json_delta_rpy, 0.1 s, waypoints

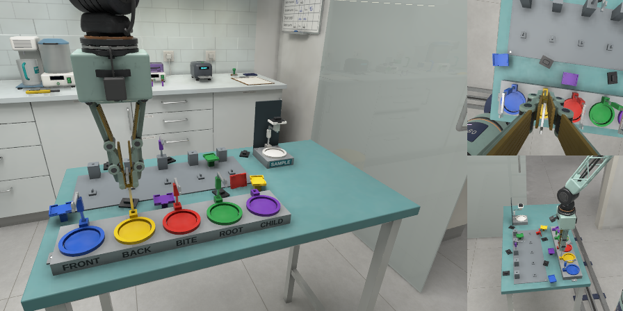R 414 -340 126, 1 1 -100, -1 -100 -1, 11. Base. Camera -153 -353 411, 85 -33 -41, -35 -94 2

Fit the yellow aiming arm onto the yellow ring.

{"arm": {"position": {"x": -0.3, "y": 0.5, "z": -6.5}, "rotation": {"roll": 0.4, "pitch": 0.0, "yaw": -0.5}, "grip": 0.04}, "base": {"forward": 0.0, "left": -0.5, "turn_left": 0.0}}
